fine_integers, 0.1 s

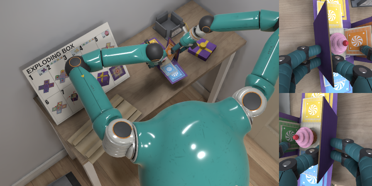R 515 -131 911, 24 44 -86, 37 -86 -34, 5, tips 0 -7 144, 12 15 146, -12 14 146. L 486 -40 911, 44 -25 -86, 12 -94 33, 2, tips 0 5 144, 12 -15 145, -12 -14 146. Base. Camera -316 280 2021, 50 -14 -85, -28 -96 0
51484,-13127,91080,-26513,-4511,-4454,452,0,-697,14435,1151,1491,14587,-1152,1437,14589,48602,-3983,91098,27537,2705,6194,168,0,461,14383,1151,-1460,14536,-1152,-1374,14609,0,0,0

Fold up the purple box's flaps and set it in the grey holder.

53770,-16290,91779,-26408,-4818,-4264,0,0,492,13780,1151,450,14208,-1152,204,14127,50637,-7381,91899,27471,3095,6202,0,0,-673,13747,1152,-598,14184,-1151,-207,14149,4,4,1
